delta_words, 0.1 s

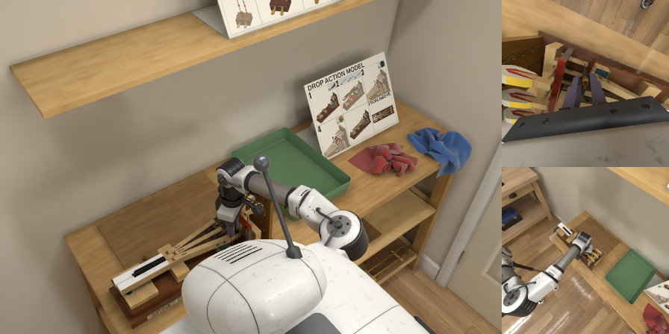R -42 1097 908, 0 100 -1, -34 -1 -94, 18. Base. Camera 2093, 1 68 73, 100 -1 0

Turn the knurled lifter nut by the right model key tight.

R ccw 23 open 9 B500500500
